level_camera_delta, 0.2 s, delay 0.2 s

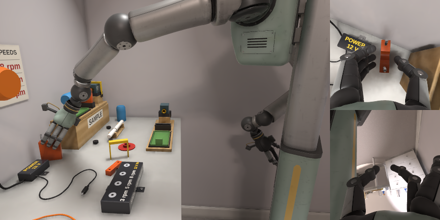R 562 524 914, 60 78 -19, 46 -14 88, 25, tips 0 -22 145, 23 102 129, 0 21 146, -23 101 131. L -463 337 758, -55 82 -14, -25 0 97, 42, tips 0 31 145, 23 -29 147, 0 -29 147, -23 -29 147. Base. Camera 1241, 0 27 96, 100 1 0

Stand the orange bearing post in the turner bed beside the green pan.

R500500500500500500501t500500500i500499501m500501500r500502498 L495517498500500500501t500500500i500500501m500500501r500500501 B500500500
